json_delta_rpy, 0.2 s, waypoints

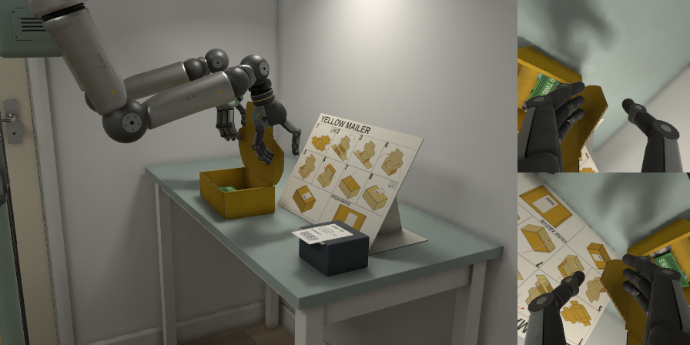R 625 -146 191, 33 0 -94, -78 57 -27, 57, tips 0 -38 145, 23 36 147, 0 37 147, -23 36 147. L 624 196 189, 30 0 -95, 78 57 24, 56, tips 0 37 145, 23 -36 147, 0 -37 147, -23 -37 147. Base. Camera 54 -1443 526, 35 90 -27, 93 -36 0

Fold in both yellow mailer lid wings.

{"right": {"position": {"x": -6.5, "y": 23.3, "z": -4.3}, "rotation": {"roll": -1.5, "pitch": -0.5, "yaw": 4.7}, "grip": 0.35, "thumb": {"thumb_x": 0.0, "thumb_y": 5.7, "thumb_z": -0.5}, "index": {"index_x": 0.0, "index_y": -5.0, "index_z": -0.5}, "middle": {"middle_x": 0.0, "middle_y": -5.2, "middle_z": -0.5}, "ring": {"ring_x": 0.0, "ring_y": -3.3, "ring_z": -0.5}}, "left": {"position": {"x": -2.0, "y": -21.3, "z": -3.5}, "rotation": {"roll": 2.0, "pitch": -0.6, "yaw": -6.1}, "grip": 0.36, "thumb": {"thumb_x": 0.0, "thumb_y": -5.9, "thumb_z": 0.1}, "index": {"index_x": 0.0, "index_y": 5.1, "index_z": 0.0}, "middle": {"middle_x": 0.0, "middle_y": 5.0, "middle_z": 0.0}, "ring": {"ring_x": 0.0, "ring_y": 5.0, "ring_z": 0.0}}, "base": {"forward": 0.1, "left": -0.3, "turn_left": 0.0}}
